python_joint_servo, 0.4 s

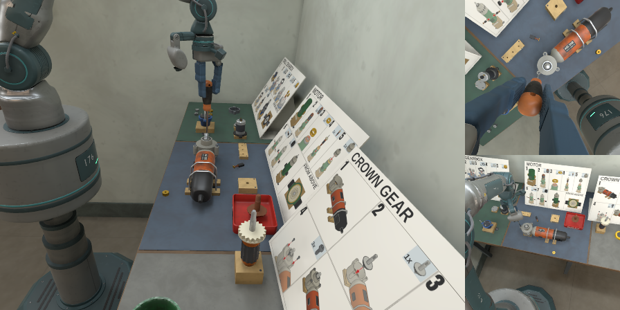R joints -8 22 105 0 52 -114, 541 69 240, 1 1 -100, -86 -52 -1, 31. Torso joints 250. Base. Camera 586 -845 513, 6 87 -48, 100 -4 4
arm.servo_j([-0.132, 0.388, 1.840, 0.006, 0.905, -1.987])
arm.gripper.move(0.031)
torso.move(0.250)
base.move(0.000, 0.000, 0.000)

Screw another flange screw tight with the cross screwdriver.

arm.servo_j([-0.154, 0.381, 1.864, 0.008, 0.876, -1.193])
arm.gripper.move(0.022)
